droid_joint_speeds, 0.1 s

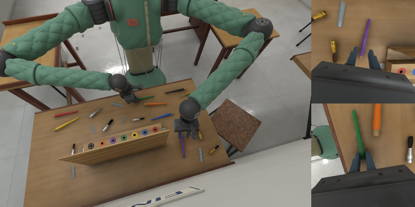R joints 97 54 -106 130 -89 64 -17, 585 -137 16, -1 28 -96, 100 2 0, 16. L joints 99 31 -104 95 83 -70 53, 878 63 55, 27 -5 -96, -21 -98 0, 32. Torso joints 534. Base. Camera 1032 -122 807, -44 11 -89, 25 97 0

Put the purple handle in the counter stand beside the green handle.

[0.02, 0.00, 0.02, 0.00, 0.03, 0.02, 0.00, 1.00, 0.00, 0.00, 0.00, 0.00, 0.00, 0.00, 0.00, 0.71, 0.000, 0.000, 0.000, 0.00]
